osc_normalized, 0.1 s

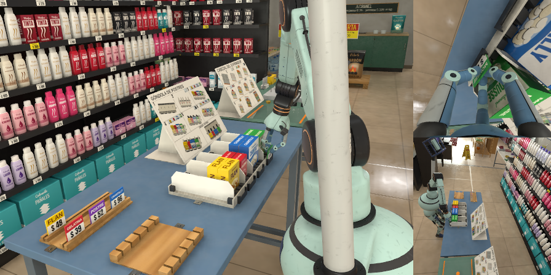R 283 -402 57, 23 4 -97, 97 10 23, 1, tips 0 -10 147, 6 5 146, -6 5 146. Base. Camera -170 755 565, 50 -79 -35, -85 -53 -3

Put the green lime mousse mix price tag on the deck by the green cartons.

[0.000, 0.000, 0.000, 0.000, 0.000, 0.000, 0.99, 0.000, -0.019, 0.006, 0.019, 0.019, 0.006, -0.025, 0.019, 0.006, 0.000, 0.000, 0.000]
